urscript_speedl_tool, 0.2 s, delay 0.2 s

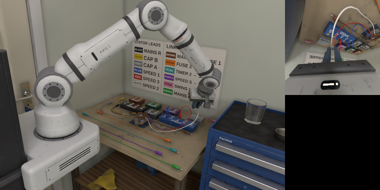R 279 456 1042, -8 82 56, -100 -5 -7, 11. Base. Camera 602, 1 36 93, 100 -3 0

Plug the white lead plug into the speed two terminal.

speedl(in_tool([-0.053, 0.042, -0.019, -0.31, 0.46, -0.46]), a=5)
rq_move(255)
set_base([0.000, 0.000, 0.00])
